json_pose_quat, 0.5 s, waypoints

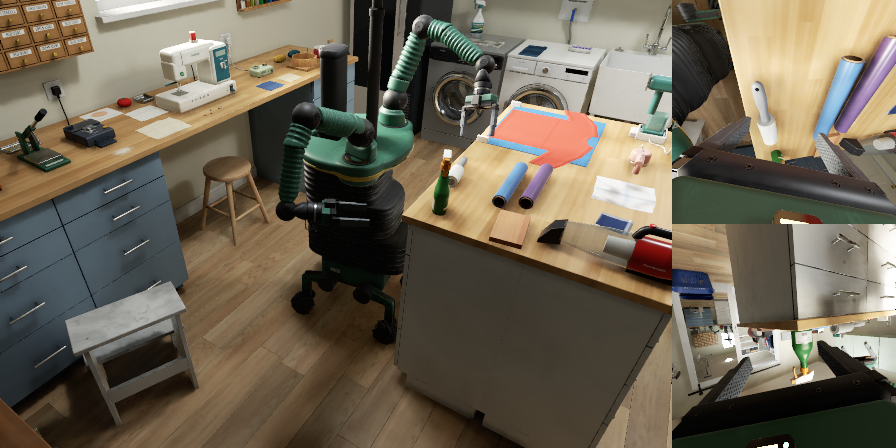R 215 -509 924, 90 43 -7, -44 89 -14, 110. L 457 29 1052, 13 -52 -84, 91 -26 31, 110. Base. Camera 693 -1721 1785, -36 74 -57, 90 43 0
{"right": {"position": [0.215, -0.509, 0.924], "rotation": [0.674, -0.213, 0.699, 0.104], "gripper": 0.110}, "left": {"position": [0.457, 0.029, 1.052], "rotation": [0.264, 0.789, 0.546, -0.098], "gripper": 0.110}, "base": [0.000, 0.000, 0.000]}

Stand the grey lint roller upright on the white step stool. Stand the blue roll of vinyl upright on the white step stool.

{"right": {"rotation": [0.674, -0.214, 0.699, 0.103]}, "left": {"position": [0.422, -0.006, 1.094], "rotation": [0.256, 0.664, 0.653, -0.260]}}
